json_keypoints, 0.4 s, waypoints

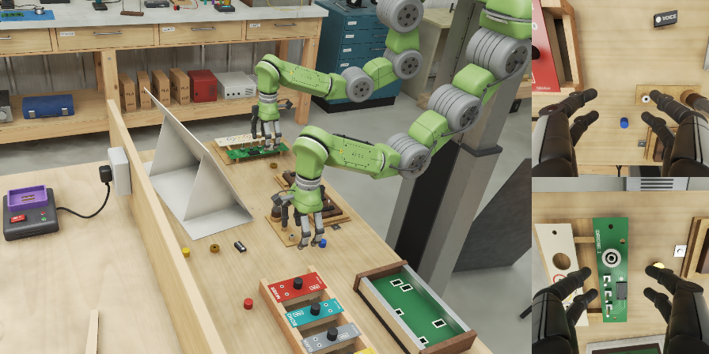R 475 -268 66, -1 1 -100, -2 100 1, 76, tips 18 -49 147, 18 43 147, -18 43 147, -18 -43 147. L 597 218 77, 0 0 -100, 0 -100 0, 73, tips 18 48 147, 18 -41 147, -18 -41 147, -18 41 147. Base. Camera 1111 998 837, -38 -75 -54, -91 41 8
{"right": {"points": [476.6, -269.4, 185.6, 475.8, -316.0, 65.0, 473.9, -220.1, 66.2], "thumb": [18.4, -48.7, 147.0], "index": [18.4, 43.3, 147.0], "middle": [-18.4, 43.3, 147.0], "ring": [-18.4, -43.3, 147.0]}, "left": {"points": [597.3, 218.1, 196.6, 597.2, 171.6, 76.6, 597.1, 264.7, 76.6], "thumb": [18.4, 48.5, 146.9], "index": [18.4, -40.6, 146.8], "middle": [-18.4, -40.6, 146.8], "ring": [-18.4, 40.6, 146.8]}, "base": [0.0, 0.0, 0.000]}

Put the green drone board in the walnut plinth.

{"right": {"points": [479.4, -272.7, 182.5, 480.1, -312.0, 62.3, 478.2, -232.1, 62.7], "thumb": [18.4, -41.3, 147.0], "index": [18.4, 35.2, 146.5], "middle": [-18.4, 35.2, 146.5], "ring": [-18.4, -35.3, 146.5]}, "left": {"points": [596.6, 218.5, 196.9, 596.5, 184.5, 76.9, 596.5, 252.4, 76.9], "thumb": [18.4, 32.3, 147.0], "index": [18.4, -28.6, 146.9], "middle": [-18.4, -28.6, 146.9], "ring": [-18.4, 28.6, 146.9]}, "base": [0.1, 0.0, 0.000]}
